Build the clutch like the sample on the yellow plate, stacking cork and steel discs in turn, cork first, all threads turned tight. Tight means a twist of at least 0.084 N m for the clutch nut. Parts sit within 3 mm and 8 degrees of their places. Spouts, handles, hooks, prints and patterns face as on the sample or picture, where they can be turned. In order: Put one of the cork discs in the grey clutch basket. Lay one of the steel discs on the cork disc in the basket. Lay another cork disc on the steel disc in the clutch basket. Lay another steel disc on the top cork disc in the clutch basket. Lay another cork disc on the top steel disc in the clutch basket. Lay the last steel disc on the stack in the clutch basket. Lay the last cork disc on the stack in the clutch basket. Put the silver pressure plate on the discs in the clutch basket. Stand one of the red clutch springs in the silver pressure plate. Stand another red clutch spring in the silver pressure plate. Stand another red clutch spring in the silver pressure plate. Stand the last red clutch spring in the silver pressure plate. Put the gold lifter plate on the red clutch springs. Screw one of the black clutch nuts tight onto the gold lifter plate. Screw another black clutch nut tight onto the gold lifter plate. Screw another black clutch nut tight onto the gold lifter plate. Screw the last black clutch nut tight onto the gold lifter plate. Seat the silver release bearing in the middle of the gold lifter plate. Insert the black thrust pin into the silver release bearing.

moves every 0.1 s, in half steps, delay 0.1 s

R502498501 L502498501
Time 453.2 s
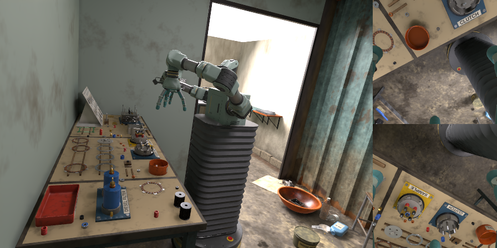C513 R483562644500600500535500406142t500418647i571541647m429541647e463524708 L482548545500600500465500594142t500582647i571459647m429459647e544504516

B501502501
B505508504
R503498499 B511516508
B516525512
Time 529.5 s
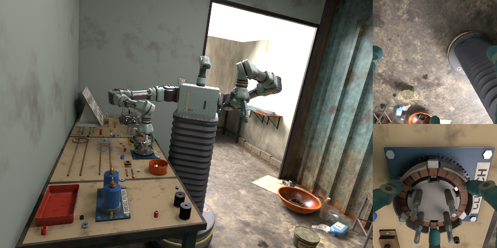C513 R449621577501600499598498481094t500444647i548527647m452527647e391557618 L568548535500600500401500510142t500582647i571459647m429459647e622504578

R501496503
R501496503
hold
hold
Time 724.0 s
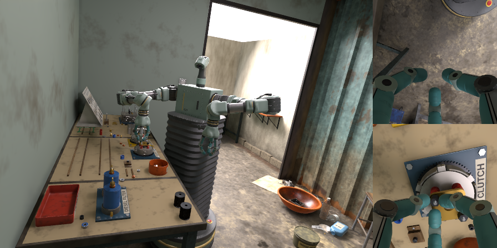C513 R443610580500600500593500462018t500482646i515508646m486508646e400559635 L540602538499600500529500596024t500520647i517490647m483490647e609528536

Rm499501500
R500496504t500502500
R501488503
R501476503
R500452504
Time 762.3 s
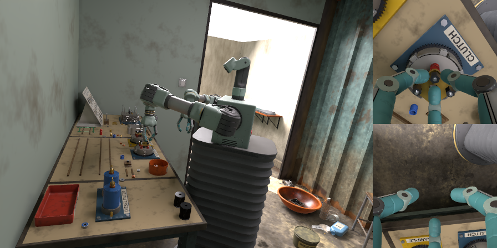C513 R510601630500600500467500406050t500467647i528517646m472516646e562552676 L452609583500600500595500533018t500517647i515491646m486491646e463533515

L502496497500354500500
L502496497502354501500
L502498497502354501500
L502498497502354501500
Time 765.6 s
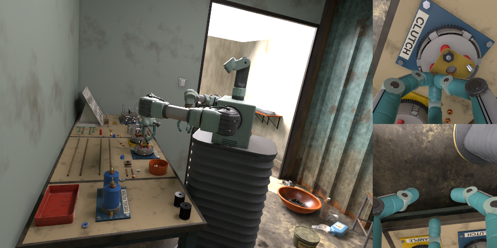C513 R510601630500600500467500406050t500467647i528517646m472516646e562552676 L452610583500600500479500402000t500506644i508495645m493496645e461547513

L502504497500562500500t500488493i482510487m517509488
L502504497500600500500i481511487m518510487
L502504497498632499500t500487492i480512486m519511486
L502504497498648499500t500486491i479512484m520511485
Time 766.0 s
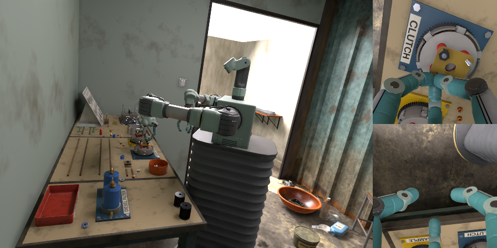C513 R510601630500600500467500406050t500467647i528517646m472516646e562552676 L452610583500600500448500414000t500506644i508495645m493496645e461544513

L500504496500654500500
L500504496500656500500t500484490i477513482m521512483
L500504496500656500500
L500504496499656502500
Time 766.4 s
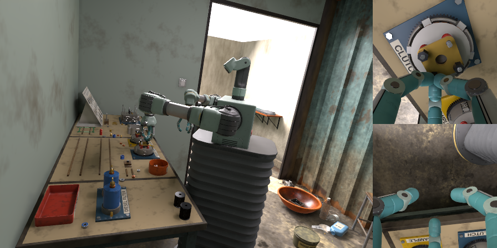C513 R510601630500600500467500406050t500467647i528517646m472516646e562552676 L452610583500600500402500478000t500506644i508495645m493496645e461541514

L500504496499654502500
L500504496499656502500
L500504496500656500500
L500504496500656500500
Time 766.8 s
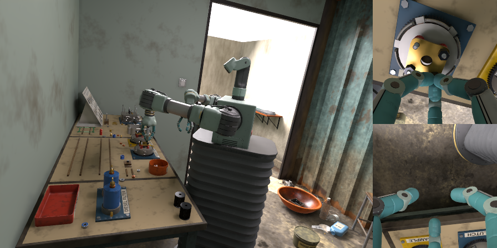C513 R510601630500600500467500406050t500467647i528517646m472516646e562552676 L452610583500600500418500557000t500506644i508495645m493496645e462538515

L499504497500656500500
L499504497500656500500
L499504497500656500500
L499504497500656500500
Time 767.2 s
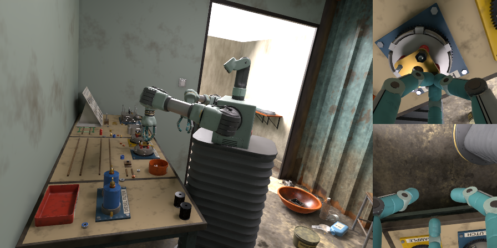C513 R510601630500600500467500406050t500467647i528517646m472516646e562552676 L452610583500600500486500599000t500506644i508495645m493496645e462535515

L499504497500656500500
L499504497500656500500
L499504497500656500500
L499504497500656500500
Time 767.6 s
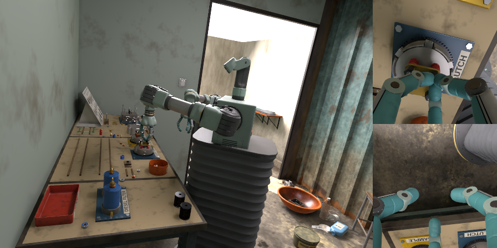C513 R510601630500600500467500406050t500467647i528517646m472516646e562552676 L452610583500600500563500578000t500506644i508495645m493496645e463533516

L499504497500656500500
L501504498500656500500
L501504498500656500500
L501504498500654500500
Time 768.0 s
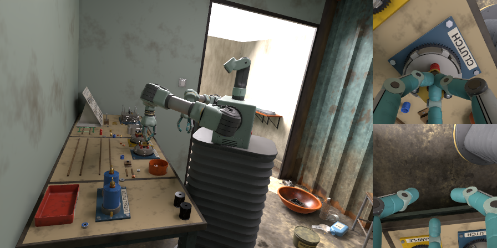C513 R510601630500600500467500406050t500467647i528517646m472516646e562552676 L452610583500600500599500517000t500506644i508495645m493496645e463532516

L501504498500634500500
L501504498500608500500i478513483
L501502498500572500500t500490493i483510487m516509488
L501500498t500501499i495503496m504502497
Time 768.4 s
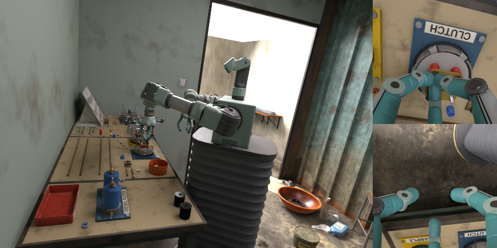C513 R510601630500600500467500406050t500467647i528517646m472516646e562552676 L452610583500600500581500442000t500506644i508496645m493496645e464531516

L502498497500510500500t500509502i505497501m494496501
L502496497500490500500t500511503i507495502m492494502
L504494498500460500500t500512504i509494503m491494503
L504494498502428501500i505497502m495497502e497512501
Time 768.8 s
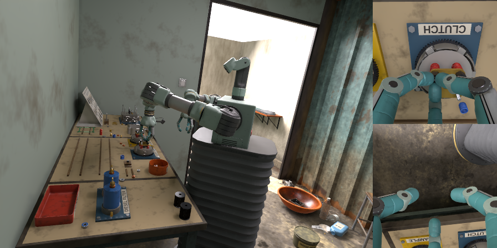C513 R510601630500600500467500406050t500467647i528517646m472516646e562552676 L451610583500600500576500435008t500513645i511494645m489494645e464531516

L504494498502394501500t500501501i501499501
L502496497502372501500t500498500
L502498497500358500500
L502498497500352500500m501500500
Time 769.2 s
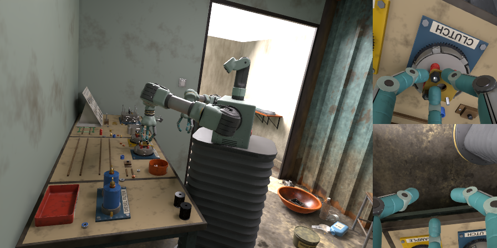C513 R510601630500600500467500406050t500467647i528517646m472516646e562552676 L452609583500600500599500485019t500518647i515491647m485491647e463532515

L502498497500350500500
L502498497500348500500
L502498497500348500500
L502498497500348500500
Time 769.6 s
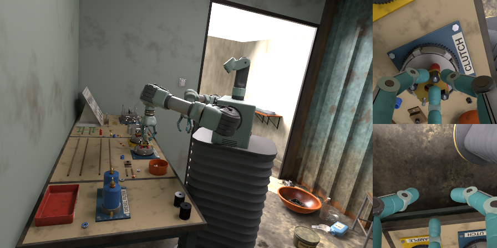C513 R510601630500600500467500406050t500467647i528517646m472516646e562552676 L452610583500600500580500560018t500517647i515491647m485491647e463533515

L501496498502348501500
L501496498502348501500
L502498497502348501500
L502498497500348500500
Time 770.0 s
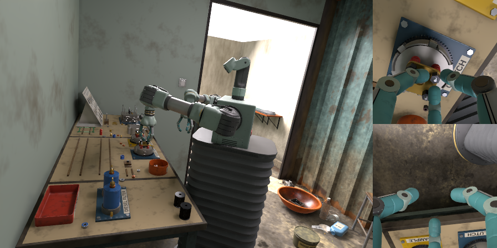C513 R510601630500600500467500406050t500467647i528517646m472516646e562552676 L452609583500600500521500598018t500517647i515491647m486491647e463534515

L502498497500348500500e497524501
L502496497500348500500
L502498497500348500500
L502498497500348500500
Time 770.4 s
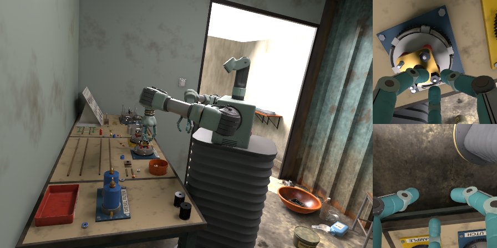C513 R510601630500600500467500406050t500467647i528517646m472516646e562552676 L452609583500600500436500577018t500517647i515491647m486491647e462537514

L504498498500348500500
L502498497502352501500
L502500497502374501500
L501502498502404501500
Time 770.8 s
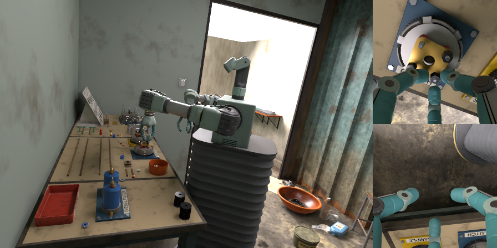C513 R510601630500600500467500406050t500467647i528517646m472516646e562552676 L452610583500600500400500507018t500517647i515491647m486491647e461540514

L501502498500438500500
L502502497500464500500t500495500i496503500m503502500
Lt500494500i495504500m504503500
L502500497t500494500i495504500m505503500
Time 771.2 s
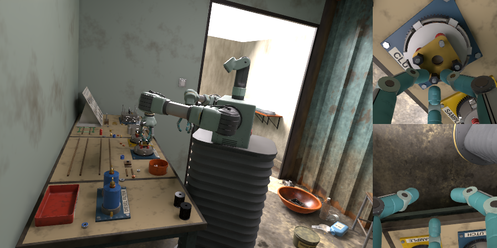C513 R510601630500600500467500406050t500467647i528517646m472516646e562552676 L452610583500600500404500472014t500514647i513492647m487492647e461542514

Lt500494499i496502499m505503499
Lt500495497i493504496m505503497
Lt500487493i483509489m515509490
Lt500481488i475515481m524514482
Lt500479487i473516479m526515480
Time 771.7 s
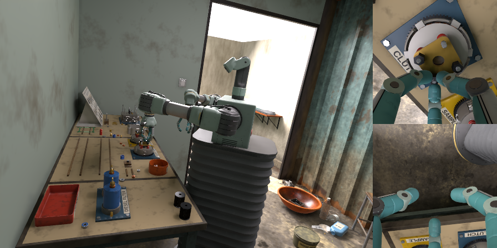C513 R510601630500600500467500406050t500467647i528517646m472516646e562552676 L452610583500600500404500470007t500510647i510494647m490494646e461541513

Lt500483490i478513484m520512486
L499504497500502500500t500485490i478512483m521512484
L499504497500510500500i477513482m522512483
L499504497500524500500t500484489i476513481m523513482
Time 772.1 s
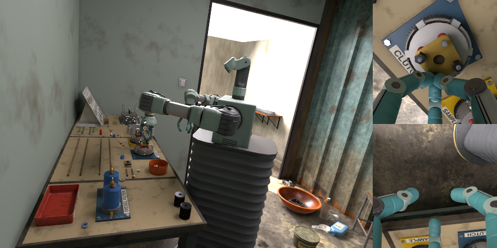C513 R510601630500600500467500406050t500467647i528517646m472516646e562552676 L452610583500600500404500471000t500506644i507496645m492496645e461541514

L501504498500558500500
L501504498500592500500
L501504498500620500500
L501504498500634500500
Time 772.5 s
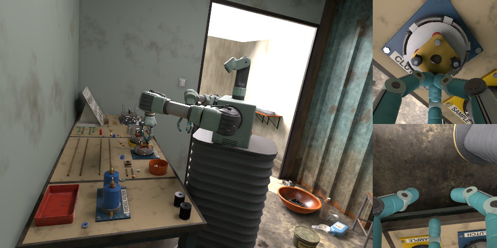C513 R510601630500600500467500406050t500467647i528517646m472516646e562552676 L452610583500600500400500493000t500506644i507496645m492496645e461540514

L501504498499640502500
L501504498499642502500
L501502498499642502500
L500502496500642500500
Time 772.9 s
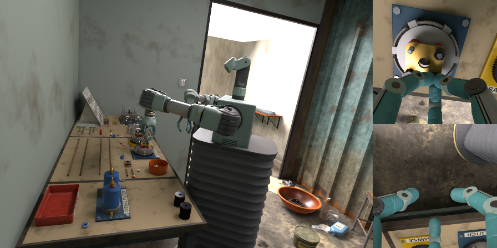C513 R510601630500600500467500406050t500467647i528517646m472516646e562552676 L452610583500600500426500568000t500506644i507496645m492496645e462537515

L500502496500642500500
L500502496500642500500
L502502497500642500500
L501502498500642500500
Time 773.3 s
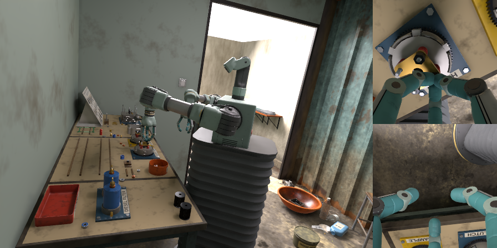C513 R510601630500600500467500406050t500467647i528517646m472516646e562552676 L452610583500600500492500600000t500506644i507496645m492496645e462535515

L501502498500642500500
L501502498500640500500
L502502497500618500500
L502502497500588500500
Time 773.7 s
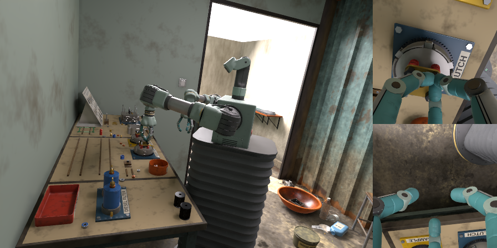C513 R510601630500600500467500406050t500467647i528517646m472516646e562552676 L452610583500600500562500579000t500506644i507496645m492496645e463533516

L500502496500564500500
L500502496500552500500
L500502496500546500500
L502502497500544500500
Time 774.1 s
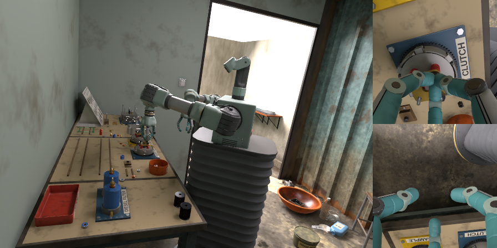C513 R510601630500600500467500406050t500467647i528517646m472516646e562552676 L452610583500600500586500551000t500506644i507496645m492496645e463533516

L502502497500544500500
L502502497500544500500
L502502497500544500500
L502502497500544500500
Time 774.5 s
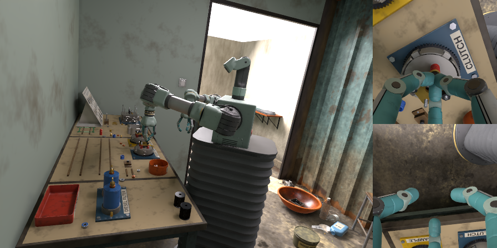C513 R510601630500600500467500406050t500467647i528517646m472516646e562552676 L452610583500600500595500530000t500506644i507496645m492496645e463532516

L502502497500544500500
L502502497500544500500
L502502497499546502500
L502502497499544502500
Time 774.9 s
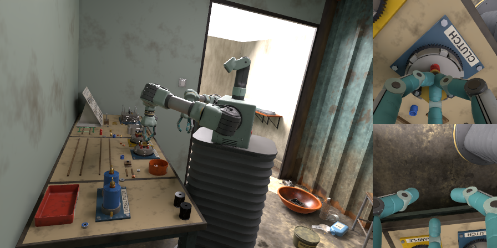C513 R510601630500600500467500406050t500467647i528517646m472516646e562552676 L452610583500600500600500508000t500506644i507496645m492496645e463532516

L500502496500538500500
L500502496500528500500
L500502496500522500500
L500502496500518500500
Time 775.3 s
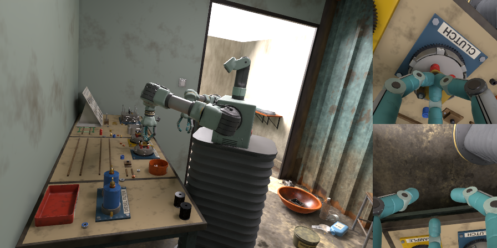C513 R510601630500600500467500406050t500467647i528517646m472516646e562552676 L452610583500600500600500490000t500506644i507496645m492496645e463531516

L500502496500516500500
L500502496500516500500
L500502496500516500500
L502498497500500500500
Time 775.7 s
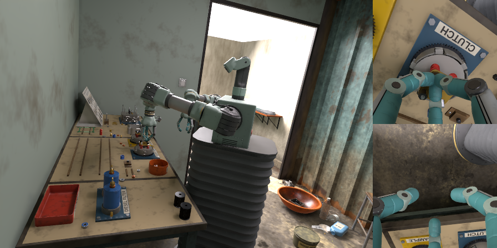C513 R510601630500600500467500406050t500467647i528517646m472516646e562552676 L452610583500600500598500481000t500506644i507496645m492496645e463531516

hold
hold
hold
hold
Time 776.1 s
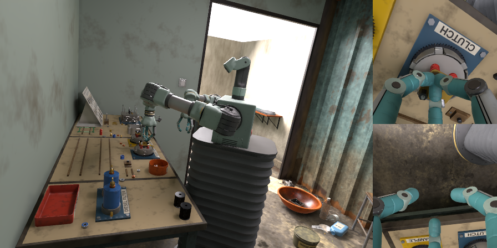C513 R510601630500600500467500406050t500467647i528517646m472516646e562552676 L452610583500600500598500482000t500506644i507496645m492496645e463531516

R500496493500496500500t500503500i498499500m502499500 Li476513481
R496496486500490500500t500511500i491495500m509495500 Lt500488492i481510485m518510486
R492496474500480500500t500512500i490494500m510495500 Lt500500498i495503495m505502496
R487496463500470500500t500502499i497498499m503499499 L502496497t500511502i507495501m494495501
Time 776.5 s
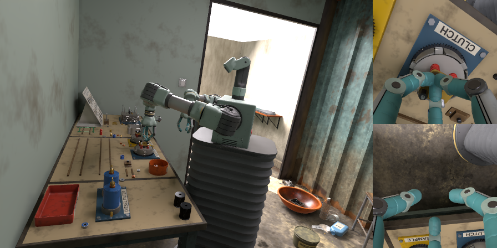C513 R509601629500600500471500404034t500476647i522513647m478513647e560552676 L452610583500600500598500482000t500507644i507496645m492496644e463531516

R483496453500460500500t500509496i488493495m512493495 L502486497t500513503i510494502m491494502
R480494447500454500500t500502500i498499500m501499500 L502472497t500512504i509494503m491494503
R479494444502452501500t500510497i489494496m510494496 L502446492t500513502i511493502m488493502
R477494443502450501500t500514494i483490491m516490491 L504424484500498500500t500509500
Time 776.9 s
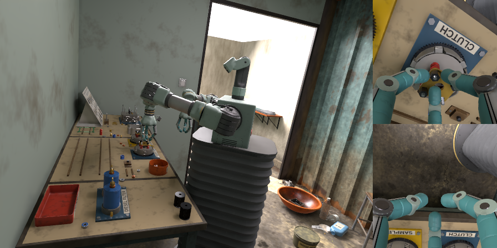C513 R506601622500600500493500400020t500482645i515509645m484509644e552552673 L452607583500600500598500482024t500521647i517490647m483490647e464529516

R477496443502450501500t500500501i500500501m500500501 L508410458m494497500
R477496443500450500500t500502500i497498499m503498499 L512410426500496500500
R477496443500450500500t500491505i511506506m490506506 L516426392500496500500
R476496440500450500500 L520446369500494500500
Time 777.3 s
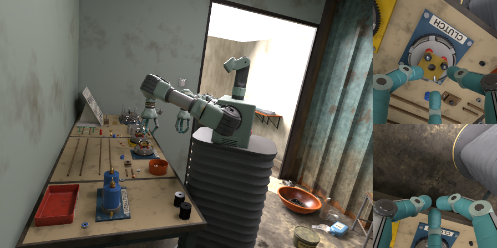C513 R503600615500600500517500401008t500487644i509505642m490505642e544552671 L453595577500600500599500483037t500527647i522487647m477487647e463522510

R478496441500450500500 L522468353500494500500
R478496441500450500500 L523482347500494500500
R477498443500452500500t500499500 L524494345500494500500
R477498443500450500500 L526502346500494500500
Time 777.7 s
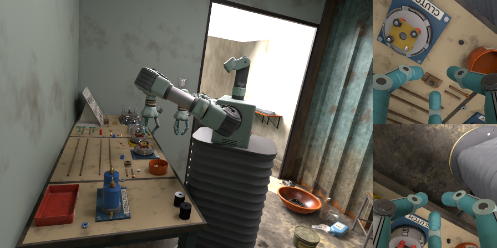C513 R498600605500600500545500411023t500480647i517510646m483510646e532551665 L456590552499600500599501487037t500527647i523487647m477487647e461514483

R477500443500450500500 L526508346498494499500
R477498443500450500500 L524512345498494499500
R477500443500452500500 L523518347499494497500
R477500443500452500500 L523520347501494498500
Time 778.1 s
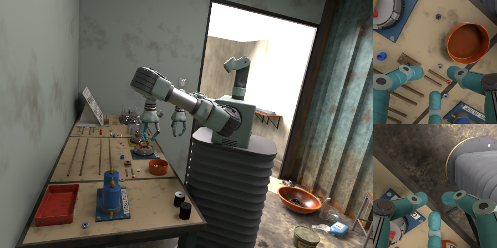C513 R494600596500600500567500426024t500480647i517510646m483510646e523549659 L459592528499600500600501490037t500527647i523487647m477487647e464514460

R477500443500452500500 L525524348500494500500
R478500446500450500500 L525526348500494500500
R478500446499450502500 L525528351498494499500
R478502446499450502500 L525530355498494499500
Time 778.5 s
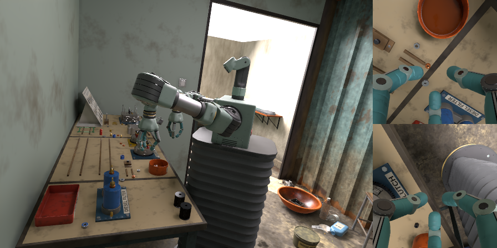C513 R491601589500600500583500444024t500480647i517510646m483510646e517548654 L462596508499600501600501493037t500527647i523487647m477487647e469517442

R478504446499450502500 L523530368498494499500
R478504446500450500500 L520526385
R478504446500450500500 L515520414498496499500
R478504446500450500500 L510512441
